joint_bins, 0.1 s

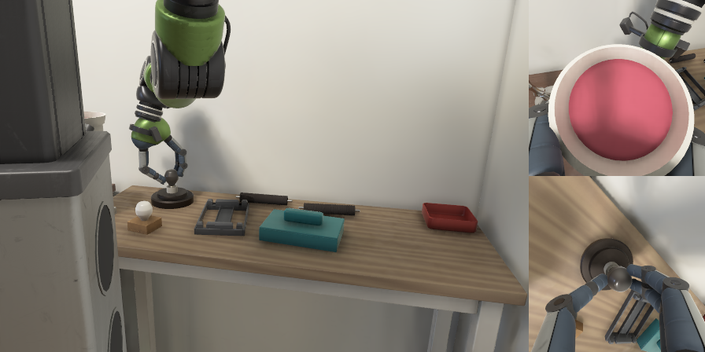R joints -10 21 69 19 -94 78, 591 -145 72, 14 -32 -94, 36 -86 35, 26, tips 0 -20 145, 12 22 146, -12 23 147. L joints -5 -2 102 58 -91 43, 526 28 173, 55 -48 -69, -65 -76 1, 81, tips 0 50 145, 12 -46 147, -12 -50 146. Torso joints 799. Base. Camera -416 -183 369, 94 -19 -29, -19 -98 2

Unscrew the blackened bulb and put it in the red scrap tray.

129 127 130 118 116 86 22 128 128 128 128 128 128 128 128 128 128 128 128 128 128 128 134 128 128 128 128 128 128 128 128 128 128 128 128 128
